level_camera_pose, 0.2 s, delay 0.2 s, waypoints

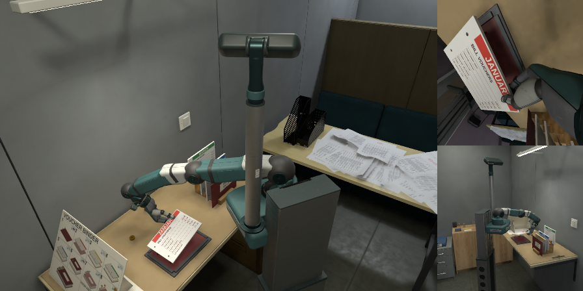R -253 1071 1046, 96 5 -26, -3 100 8, 0, tips 17 38 124, 20 54 125, 5 53 124. Base. Camera 1188, -2 54 84, 100 4 0
R437768511596505474497600508000t500500500i500500500m500500500 B500500500

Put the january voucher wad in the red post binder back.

R438772513596505473497600508000t500536480i499474486m500495498
